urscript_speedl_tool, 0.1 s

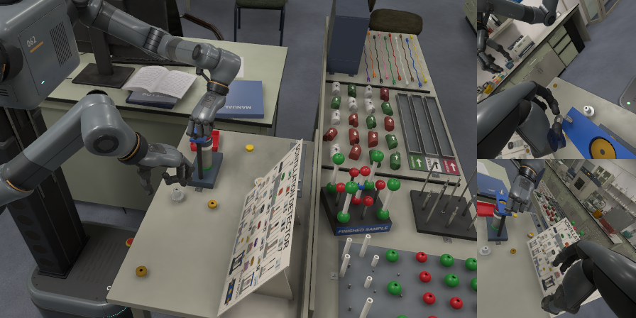R -152 639 649, 0 100 0, 87 0 49, 59, tips 16 9 124, 27 84 125, 6 84 125, -13 41 66. L -96 743 956, -1 100 -3, 49 3 87, 6, tips 18 -30 107, 25 -59 109, 6 -45 65, -13 -42 58. Base. Camera 958, 1 66 75, 100 -2 0

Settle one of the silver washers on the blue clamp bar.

speedl(in_tool([0.000, 0.000, 0.000, 0.00, 0.00, 0.00]), a=5) # right
rq_move(99) # right
set_thumb([0.000, 0.000, 0.000]) # right
set_index([0.000, 0.000, 0.000]) # right
set_middle([0.000, 0.000, 0.000]) # right
set_ring([0.000, 0.000, 0.000]) # right
speedl(in_tool([-0.001, -0.001, -0.015, 0.00, 0.00, 0.00]), a=5) # left
rq_move(255) # left
set_thumb([0.000, 0.000, 0.000]) # left
set_index([0.000, 0.000, 0.000]) # left
set_middle([0.000, 0.000, 0.000]) # left
set_ring([0.000, 0.000, 0.000]) # left
set_base([0.000, 0.000, 0.00])
